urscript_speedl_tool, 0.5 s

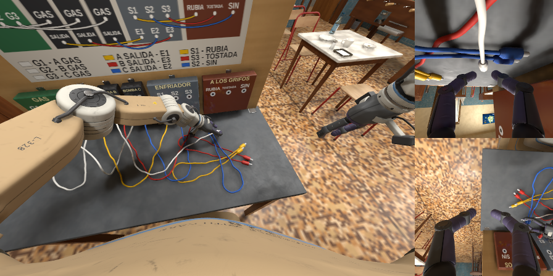R 362 327 250, -4 98 20, -98 0 -17, 27, tips 0 -22 146, 0 21 146. L 50 536 440, 58 74 33, -50 0 87, 27, tips 0 22 146, 0 -22 146. Base. Head 0 54. Camera 567, 0 81 58, 100 0 0

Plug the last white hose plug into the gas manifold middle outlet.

speedl(in_tool([0.000, 0.000, 0.000, 0.00, 0.00, 0.00]), a=5) # right
rq_move(201) # right
set_thumb([0.000, 0.000, 0.000]) # right
set_index([0.000, 0.000, 0.000]) # right
speedl(in_tool([0.022, -0.002, 0.017, 0.00, 0.00, 0.00]), a=5) # left
rq_move(199) # left
set_thumb([0.000, 0.000, 0.000]) # left
set_index([0.000, 0.000, 0.000]) # left
set_base([0.000, 0.000, 0.000])
set_head([0.00, 0.00])
